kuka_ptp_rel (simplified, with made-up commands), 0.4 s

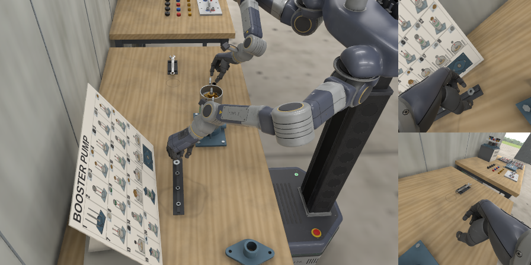R joints 36 97 -110 125 53 -99 170, 425 -190 128, 37 14 -92, 35 -94 0, 19, tips 15 23 125, 15 70 125, 6 44 74, -10 40 66, -21 39 60. L joints 37 95 -119 88 55 -43 76, 583 179 53, 0 -1 -100, -100 -2 0, 21, tips 15 -22 125, 15 -72 125, 6 -43 74, -10 -40 66, -22 -39 60. Torso joints 551. Base. Camera 588 984 959, -6 -71 -70, -100 7 2

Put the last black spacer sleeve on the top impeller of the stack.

R: PTP_REL {A1 14.47, A2 -11.54, A3 -9.01, A4 -1.01, A5 -16.48, A6 2.02, A7 -1.82}
L: PTP_REL {A1 -0.07, A2 0.09, A3 -0.12, A4 -0.01, A5 0.05, A6 0.09, A7 0.09}
L: GRIP(20.8)
